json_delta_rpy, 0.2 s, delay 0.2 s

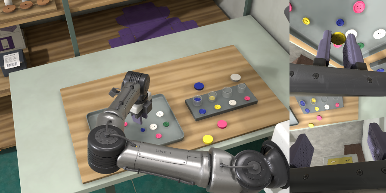R 581 -74 1285, 0 0 -100, 0 -100 0, 94. L 489 394 918, 0 0 -100, 61 -79 0, 24. Base. Camera -402 622 1949, 68 -19 -71, -32 -95 -5

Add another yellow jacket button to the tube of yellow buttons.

{"left": {"position": {"x": 6.1, "y": -47.1, "z": 0.0}, "rotation": {"roll": 0.1, "pitch": 0.0, "yaw": -8.0}, "grip": 0.01}}
